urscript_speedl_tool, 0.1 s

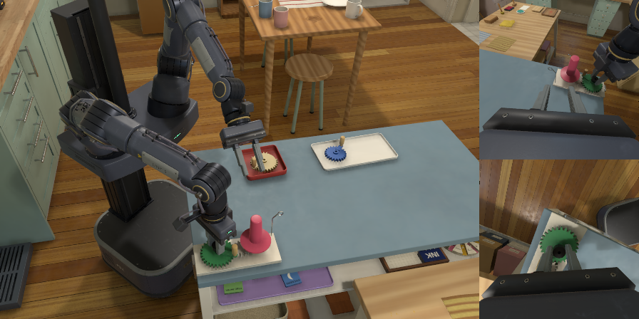R -66 868 629, 0 100 -1, -65 1 76, 25. L 30 756 788, 28 61 -74, -93 0 -36, 35. Base. Camera 1786, -1 68 74, 100 1 0

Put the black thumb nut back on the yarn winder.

speedl(in_tool([-0.001, 0.010, 0.000, -0.01, 0.02, 2.01]), a=5) # right
rq_move(255) # right
speedl(in_tool([0.000, 0.000, 0.000, 0.00, 0.00, 0.00]), a=5) # left
rq_move(173) # left
set_base([0.000, 0.000, 0.00])
